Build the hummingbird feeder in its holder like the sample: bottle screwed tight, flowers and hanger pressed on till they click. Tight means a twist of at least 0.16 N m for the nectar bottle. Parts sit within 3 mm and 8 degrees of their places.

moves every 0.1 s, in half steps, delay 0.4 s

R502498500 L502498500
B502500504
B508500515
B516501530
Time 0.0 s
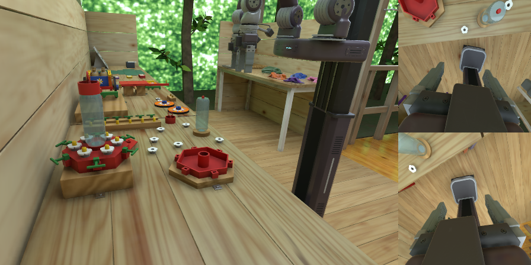C522 R545534549500600500494500600094e570413563 L545528488501600500493500600094e575409490

B524502545
L494502499 B530502557
B535502567
B539503573
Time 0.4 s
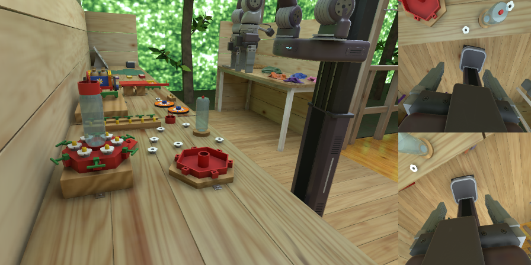C522 R544534546500600500491500600094e568413562 L545528485501600500491500600094e575409489

B540504575
B538504574
B536503570
B532503562
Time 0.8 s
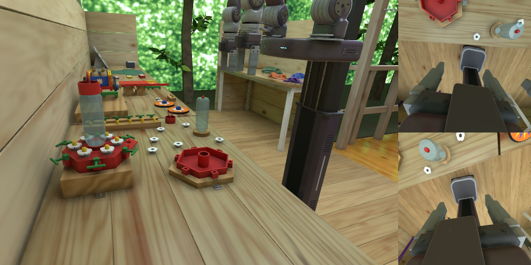C522 R531534529500600500474500597094e554413550 L542528469501600500474500597094e572409479

B527502551
B520501537
B512500522
B506500509
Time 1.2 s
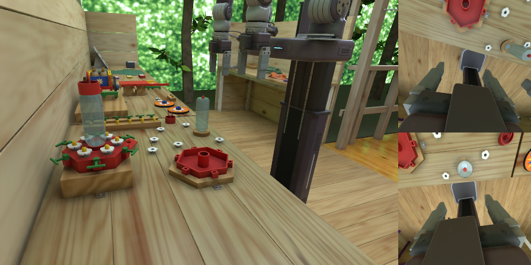C522 R520534505500600500455500589094e539413530 L544528448501600501454500589094e571409465

B508499505
B519498508
B532498514
B544497519
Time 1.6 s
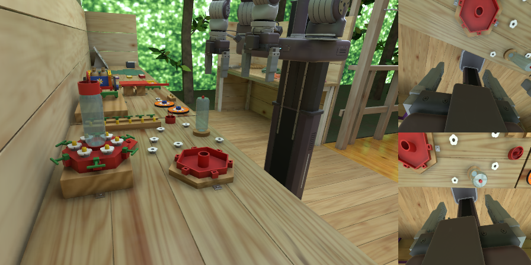C522 R516534493500600500446500584094e532413518 L545528439501600501446500584094e572408457

B551496522
B557496525
B560496526
B560496526
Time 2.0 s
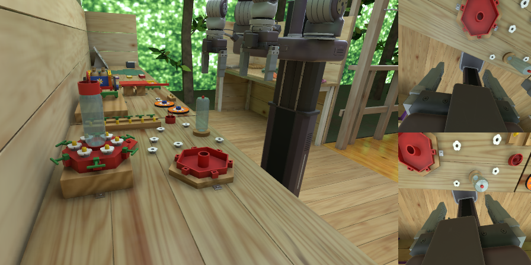C522 R511533488499600499444500583094e526413513 L542527435500600500444500583094e567409453

B556496525
B552497523
B544497520
B535498516
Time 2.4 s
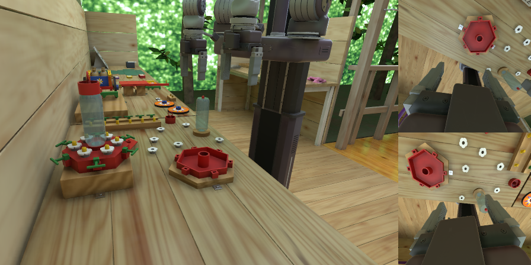C522 R492534469500600500438500579094e507413496 L526528418501600501438500578094e552409439

B524498511
B511499505
hold
hold
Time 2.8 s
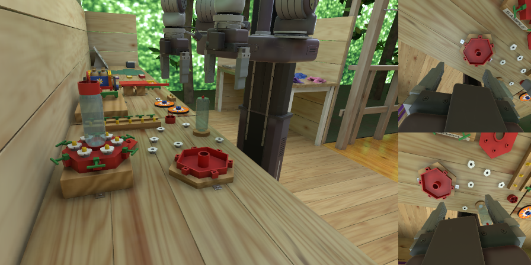C522 R478534452500600500433500575094e490413480 L515528403501600501433500574094e539408426

hold
hold
R495502497
hold
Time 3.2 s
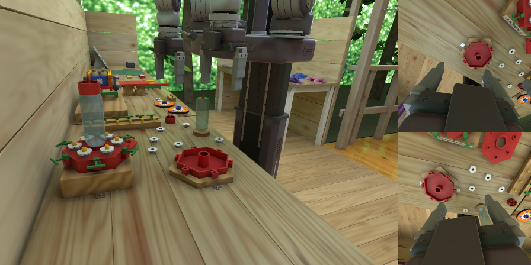C522 R475534448500600500432500574094e486413475 L514528401501600501432500573094e536408422

hold
hold
hold
R501506501e499508499 L501506501e499508499
